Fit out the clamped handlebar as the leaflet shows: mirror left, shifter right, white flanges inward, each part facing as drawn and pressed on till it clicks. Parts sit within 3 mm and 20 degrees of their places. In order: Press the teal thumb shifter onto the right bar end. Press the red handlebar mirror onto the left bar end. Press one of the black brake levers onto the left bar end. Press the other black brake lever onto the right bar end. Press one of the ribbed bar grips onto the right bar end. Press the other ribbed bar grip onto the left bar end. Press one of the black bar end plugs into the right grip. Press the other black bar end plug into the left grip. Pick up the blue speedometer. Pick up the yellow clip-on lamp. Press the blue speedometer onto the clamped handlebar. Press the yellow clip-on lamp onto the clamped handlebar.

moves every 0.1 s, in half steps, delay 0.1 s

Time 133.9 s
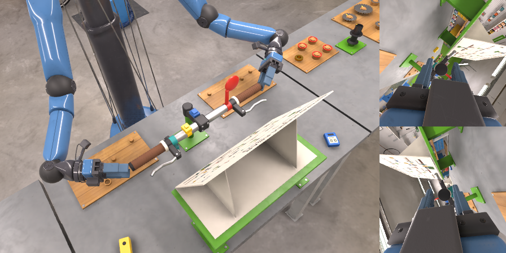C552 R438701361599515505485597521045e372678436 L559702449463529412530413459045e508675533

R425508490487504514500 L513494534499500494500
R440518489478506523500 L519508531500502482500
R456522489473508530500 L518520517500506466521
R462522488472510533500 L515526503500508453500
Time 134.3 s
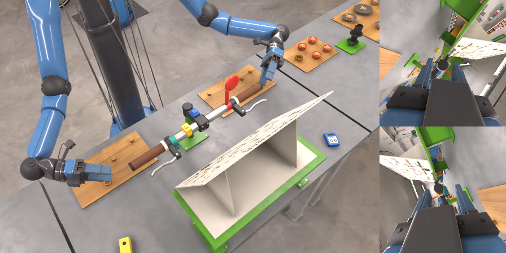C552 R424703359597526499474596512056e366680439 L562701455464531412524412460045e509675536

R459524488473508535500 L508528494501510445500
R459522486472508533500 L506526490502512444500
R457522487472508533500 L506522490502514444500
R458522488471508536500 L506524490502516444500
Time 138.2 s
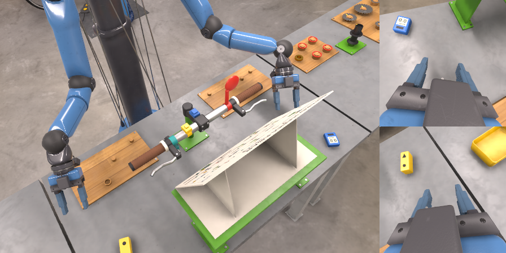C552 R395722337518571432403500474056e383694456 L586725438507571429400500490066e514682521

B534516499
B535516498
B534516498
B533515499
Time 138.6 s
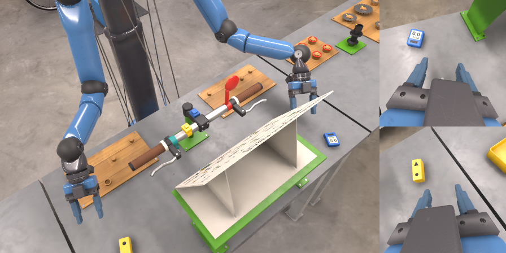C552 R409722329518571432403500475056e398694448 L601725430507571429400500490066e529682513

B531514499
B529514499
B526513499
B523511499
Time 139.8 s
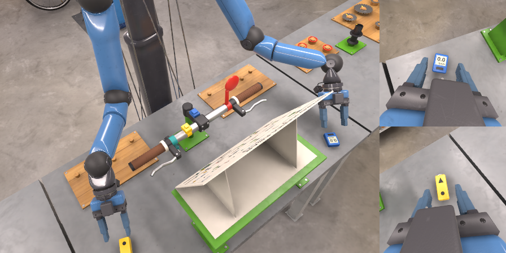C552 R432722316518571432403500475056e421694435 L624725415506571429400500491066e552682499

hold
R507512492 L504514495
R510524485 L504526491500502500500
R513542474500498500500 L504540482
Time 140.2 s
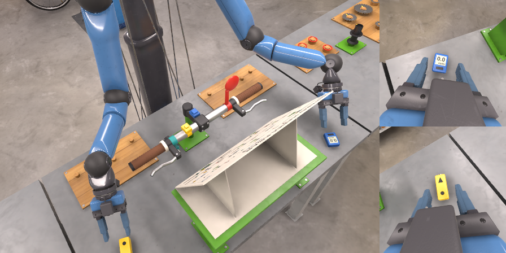C552 R432723316518571432403500475056e421694435 L624726415506571429400500491066e553682499

R517554465 L504550475500502500500
R515548469 L503546476502502499500
R509534479 L503532480
R504522486 L502520487
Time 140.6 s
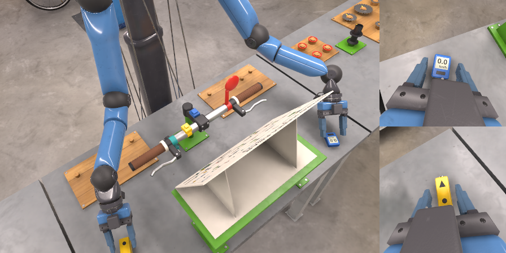C552 R435734309518571432403500474056e421692429 L625736410505571430400500493066e557677495

R502512492 L501512493
R501506497 L501504497
L498502501
hold
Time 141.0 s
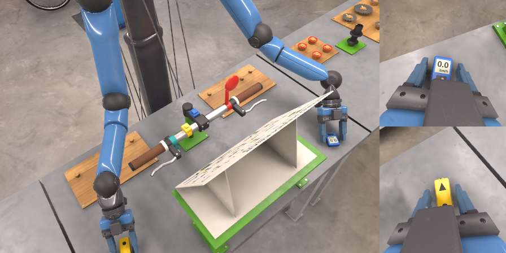C552 R436737307518571432403500474056e422691427 L625739408505571430400500493066e559675492

hold
R500500500500500500460 L500500500500500500460
R500498500500500500460 L500500500500500500460
R500498500500500500460 L500498500500500500460
hold
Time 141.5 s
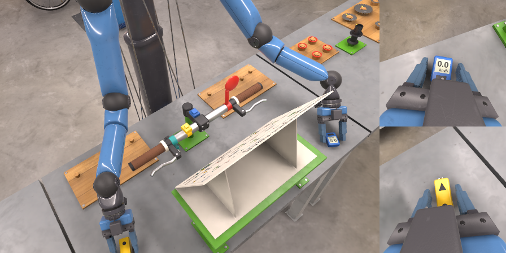C552 R436737307518571432403500474056e422691427 L625740408505571430400500493066e559675492

R498500501500500500460 L500498500500500500460
R498500501500500500465 L500500500500500500460
L500500500500500500490
L500500500500500500490
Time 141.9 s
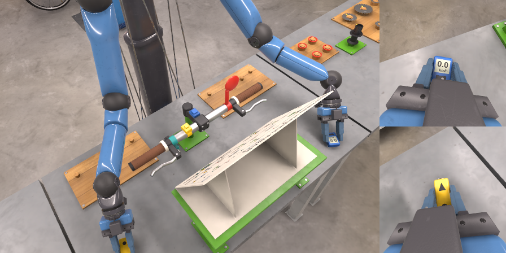C552 R436737307518571432403500474033e422691427 L625739408505571430400500493043e559675492

R500498500 L500498500500500500490
R500486500 L500484500
R501468502 L496468502
R503444510500498500500 L481454511
R507424517500496500500 L460446519500498500500
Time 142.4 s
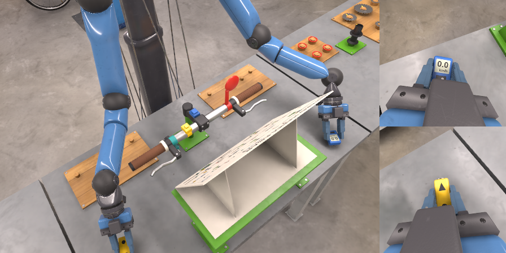C552 R436733307518571432403500474033e422691427 L624735409505571430400500493043e557676493

R512414526498492501500 L441444530499494498500
R517410534498488501500 L427448538499490498500
R524410544499484503500 L421452539501484497500
R532416551499484503500 L421452539501482497500
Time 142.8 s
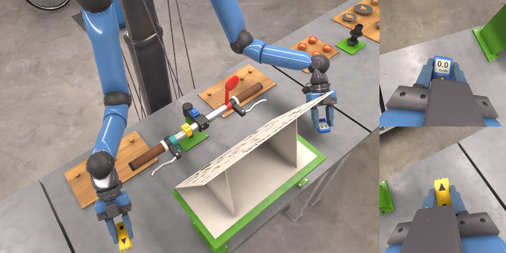C552 R439714314522571433405499468033e422692430 L611723416511571431401502486043e543688502

R545428557499484503500 L420450537500480496500
R554438566499484503500 L420448533500478496500
R560448572498486501500 L419444524500480496500
R564456574498486501500 L419442515501480497500
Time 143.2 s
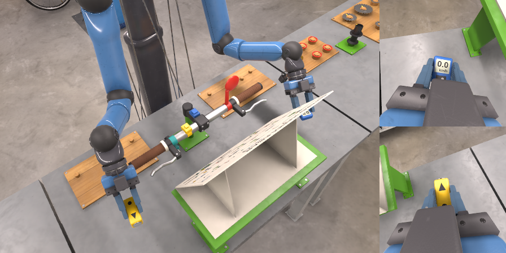C552 R449699327528571435410496457033e423694435 L594712424524571434405505471043e525696512

R566464575499488503500 L421438505501480497500
R566468575501488502500 L421436493501482497500
R569472576501490502500 L421436482499484498500
R570474578503490501500 L426436472500486500500
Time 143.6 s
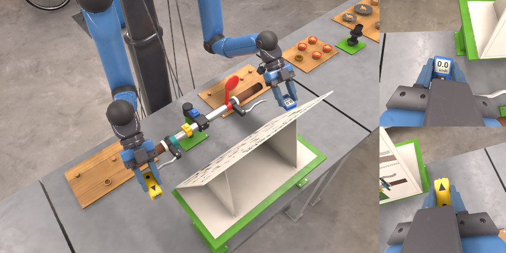C552 R463691343532571437414495449033e426696442 L576698424535570438410508457043e516697516

R570476578503490501500 L430436463498488501500
R570480578502492499500 L432436455496490502500
R568482574502494499500 L429440450497490504500
R564484570502496499500 L425446450498492505500
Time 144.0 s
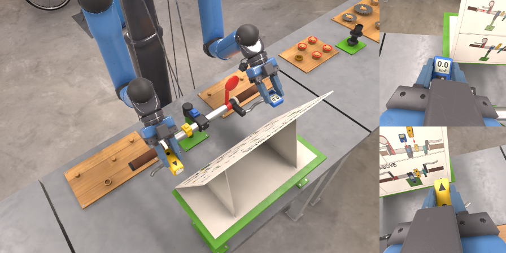C552 R479686360535572440417495445033e429697448 L560684416540570441414506449043e515696509

R550490554502496499500 L420458450498492505500
R534494536 L414470451497492504500
R514496517 L409488454497494504500
R503498505 L405506461498496505500
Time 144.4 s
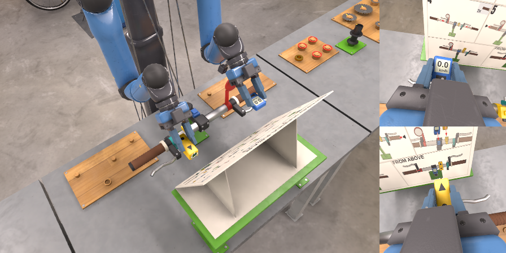C552 R489684371537572441418496443033e431697450 L542676405542570443418503443043e512693495

L409522468497498504500
L418536475499498503500
L438534484
R501498502 L461522492
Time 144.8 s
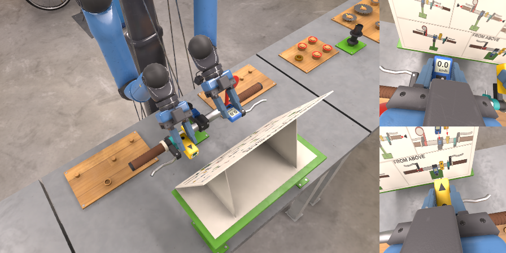C552 R488684371537572442418496443033e431697451 L523682399542571443419500441043e505692493

L480512497
hold
hold
hold
hold
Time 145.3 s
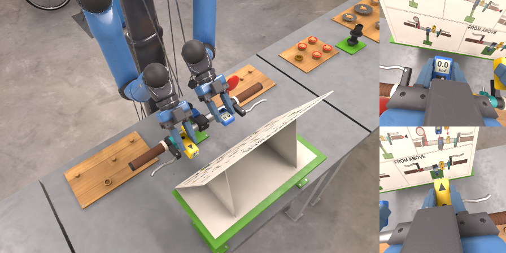C552 R489684371537572442418496443033e431697451 L519684398541571443419500441043e503692493

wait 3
B498499500
B493494501
L498498501 B486486501
B479479502
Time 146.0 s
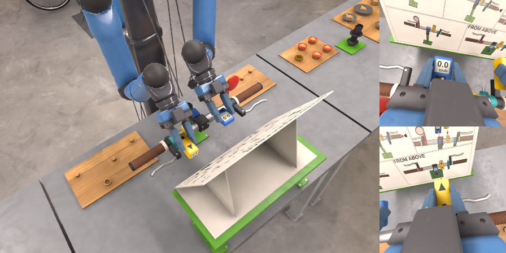C552 R488684371537572442418495443033e429697451 L518684398541571443419500441043e502692494

L488496502499500498500 B473474502
L489496501 B470471502
R495498503 B469470502
B471472503
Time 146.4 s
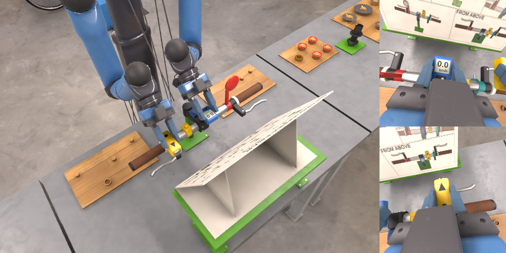C552 R472684374537572442418496442033e414697454 L503684401542571443419500441043e487692497

B474475503
B479480502
B486486501
B494494500
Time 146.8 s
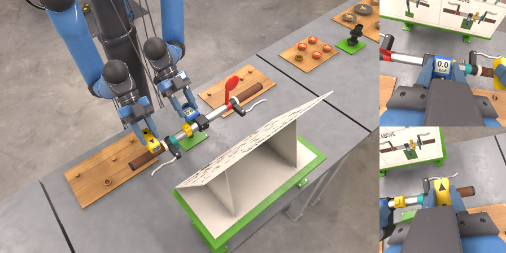C552 R457684377538572442419496442033e399697456 L488684405542571443420500440043e471692500

hold
hold
hold
hold
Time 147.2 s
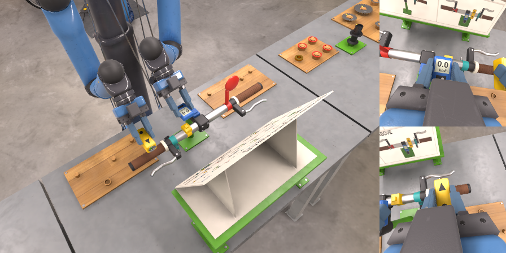C552 R456684378538572442419496442033e397697457 L486684405542571444420500440043e469692500

hold
L502494508
L516492517
L533490528
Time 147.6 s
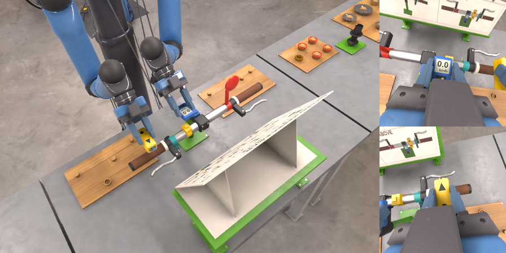C552 R455684378538572442419496442033e397697457 L486684405542571443420500440043e469692501

L543490534
L532500526
L514510513
L500508504
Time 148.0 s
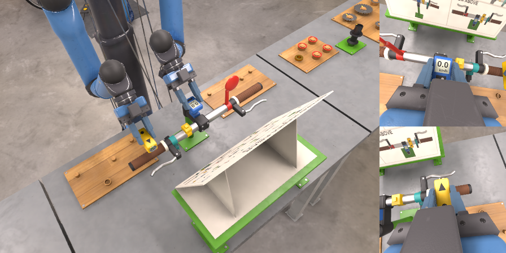C552 R456684378538572442419496442033e397697457 L494683411542571443420500440043e471694505

hold
L499500498
hold
hold
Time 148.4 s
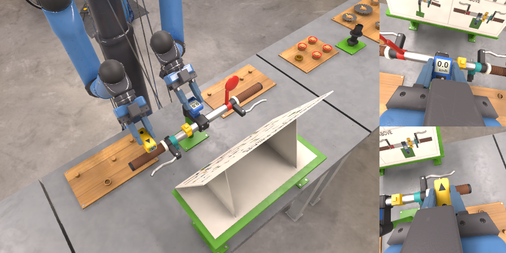C552 R455684378538572442419496442033e397697457 L494684412542571444420500440043e472694506

hold
L499498503
L501498502
hold
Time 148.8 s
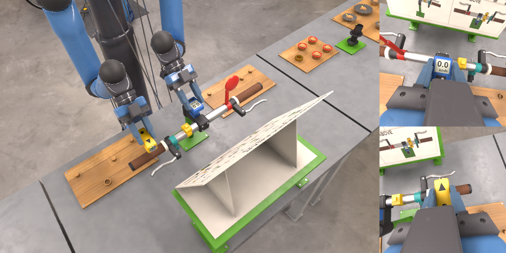C552 R456684378538572442419496442033e397697457 L494684412542571443420500440043e472694506

hold
hold
L500510500
L499518498502502499500
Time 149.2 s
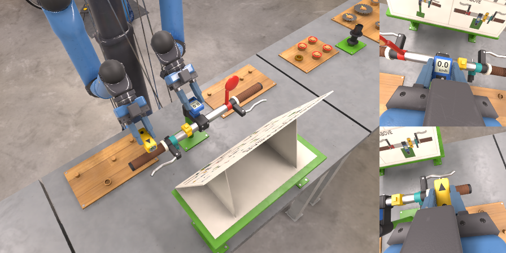C552 R456684378538572442419496442033e397697457 L494684412542571443420500440043e472694506

L500520500
L500518500
L498518501
L498514501
